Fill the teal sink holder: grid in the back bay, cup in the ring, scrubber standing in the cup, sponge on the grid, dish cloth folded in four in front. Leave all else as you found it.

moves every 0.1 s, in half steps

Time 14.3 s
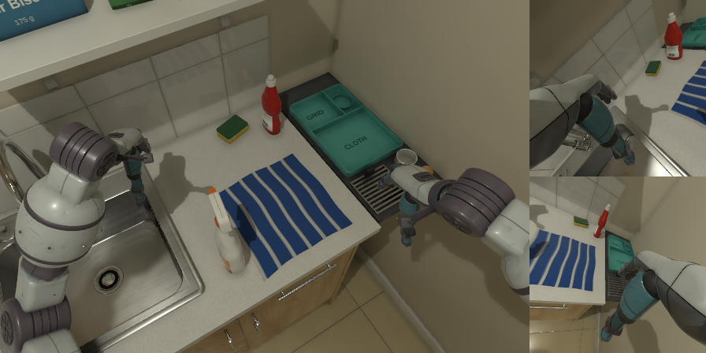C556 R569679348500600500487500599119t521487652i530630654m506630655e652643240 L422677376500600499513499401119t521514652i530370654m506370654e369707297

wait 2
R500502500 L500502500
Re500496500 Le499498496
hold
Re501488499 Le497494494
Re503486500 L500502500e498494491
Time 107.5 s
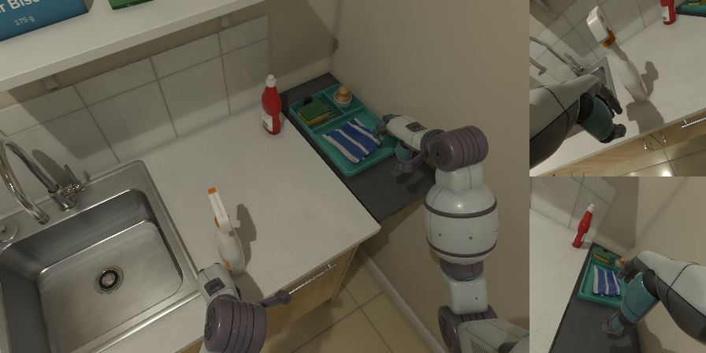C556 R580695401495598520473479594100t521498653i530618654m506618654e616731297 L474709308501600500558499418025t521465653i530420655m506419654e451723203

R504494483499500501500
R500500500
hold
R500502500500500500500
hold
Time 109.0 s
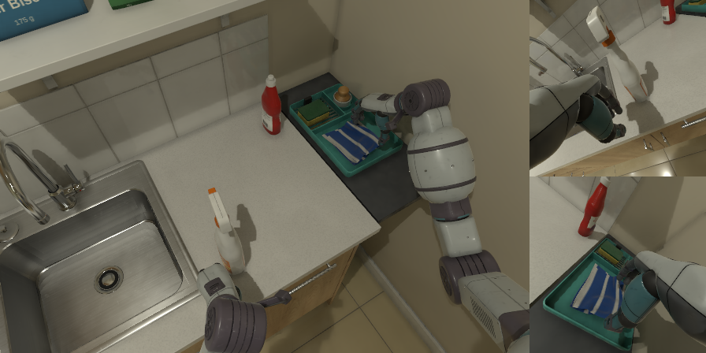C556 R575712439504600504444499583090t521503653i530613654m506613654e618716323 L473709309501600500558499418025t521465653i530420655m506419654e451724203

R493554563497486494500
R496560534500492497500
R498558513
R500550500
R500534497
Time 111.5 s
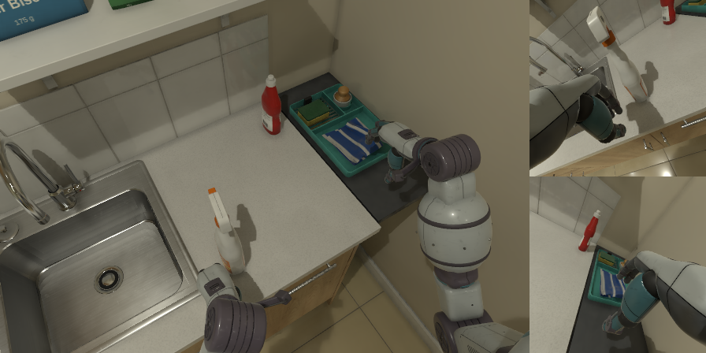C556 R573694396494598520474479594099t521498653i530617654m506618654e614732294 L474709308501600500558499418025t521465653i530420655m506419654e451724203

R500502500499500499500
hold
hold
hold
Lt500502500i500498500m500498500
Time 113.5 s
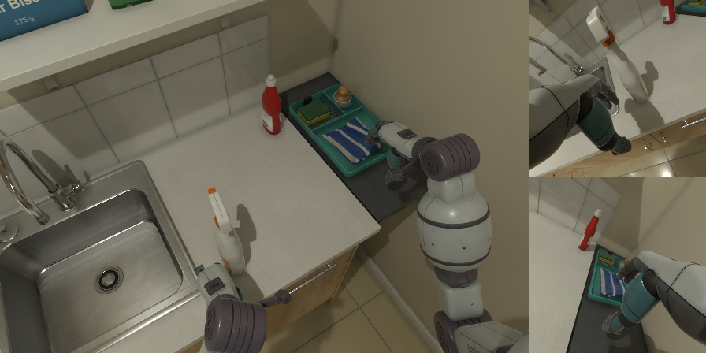C556 R573695396495598520474479594099t521498653i530617654m506618654e614732294 L474709309501600500558499418087t521496653i530389655m505388654e451724203

hold
hold
hold
hold
hold
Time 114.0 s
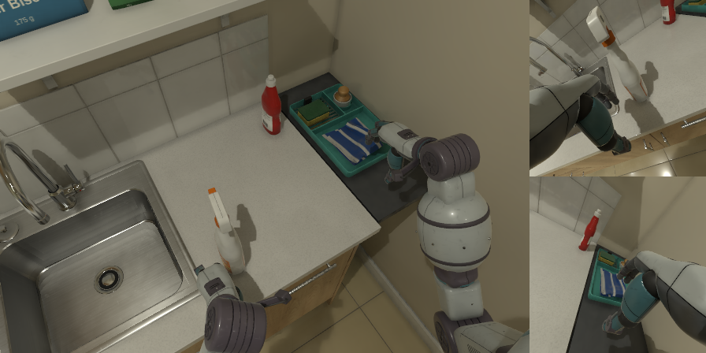C556 R573695396495598520474479594099t521498653i530617654m506618654e614732294 L474709309501600500558499418087t521496653i530389655m505388654e451724203

done
